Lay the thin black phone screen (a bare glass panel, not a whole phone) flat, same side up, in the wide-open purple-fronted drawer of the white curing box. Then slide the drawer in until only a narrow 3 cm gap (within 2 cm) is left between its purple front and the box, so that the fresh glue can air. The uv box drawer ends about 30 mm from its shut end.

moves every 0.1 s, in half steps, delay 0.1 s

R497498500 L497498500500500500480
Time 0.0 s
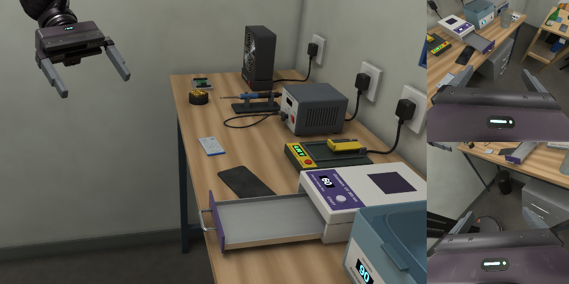C529 R430560294531562572581523446110e339482246 L449555407556557439425502434110e437450468

L509502503
L529508507503502500500
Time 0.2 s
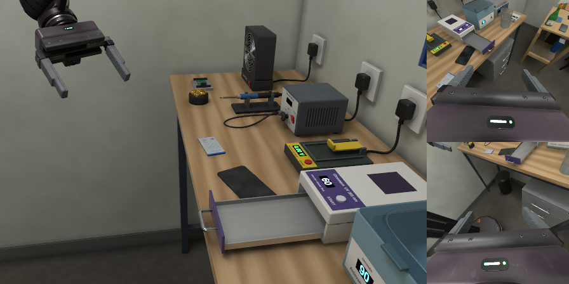C529 R430560294531562572581523446110e339482246 L449555407556557439425502434110e437450468

L550516509505504504500
L568522511506506505500
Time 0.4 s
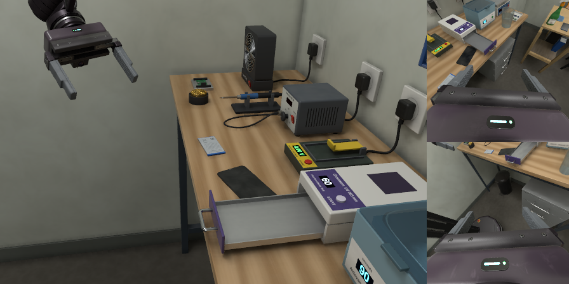C529 R430560294531562572581523446110e339482246 L454557408555558439424503435109e437449468

L582526513507508507500
L591530515510510508500
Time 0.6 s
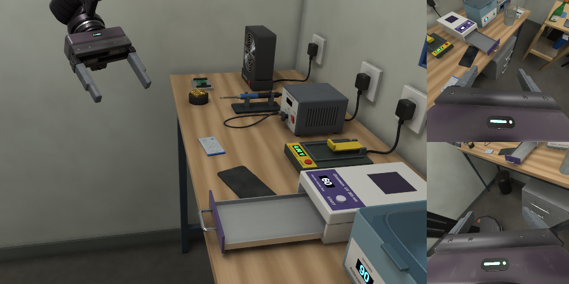C529 R430560294531562572581523446110e339482246 L462560409552560439423502437090e437447467

L595534517510512508500
L596536516510512508500
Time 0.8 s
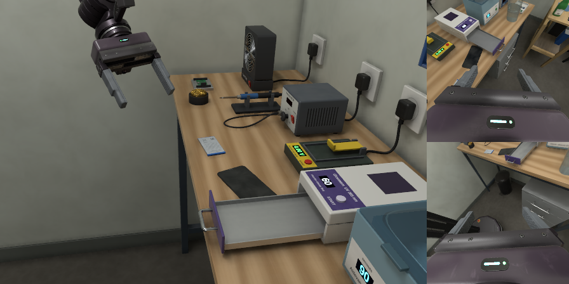C529 R430560294531562572581523446110e339482246 L473564411547564439420503440090e437445467

L595538514511510509500
L591542512511510509500
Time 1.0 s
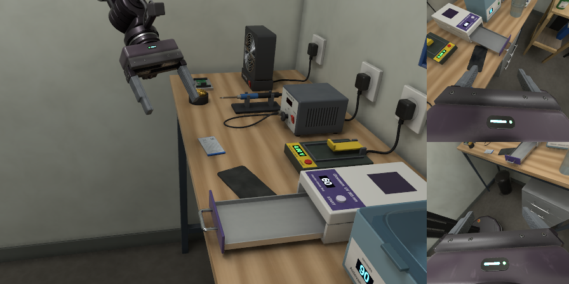C529 R430560294531562572581523446110e339482246 L485568413542568440417502444090e437448468

L591546508513510508500
L586552504512510506500
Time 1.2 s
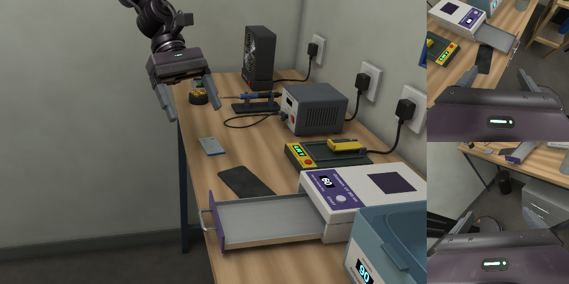C529 R430560294531562572581523446110e339482246 L495573414537571441415501447090e437453468

L575552499509508506500
L559552493509506506500
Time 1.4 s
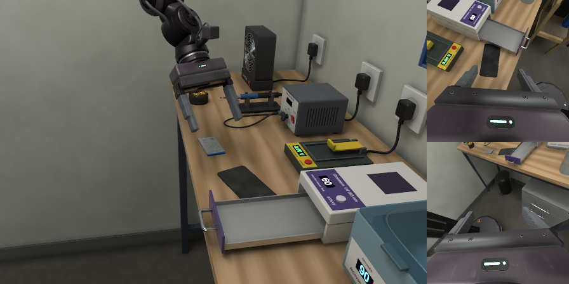C529 R430560294531562572581523446110e339482246 L505579414533574442413501451090e437463469

L538544491
L518536490504502502500
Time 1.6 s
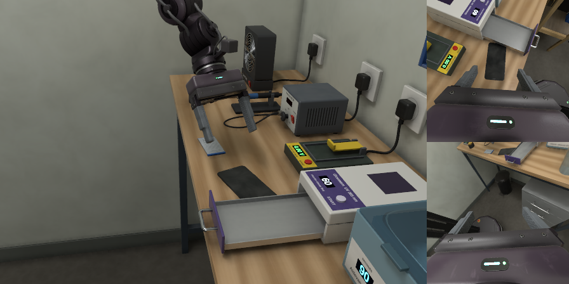C529 R431560294531562572581523446110e339482246 L512585413531576443412500453090e438473467

L505522494
L501506494
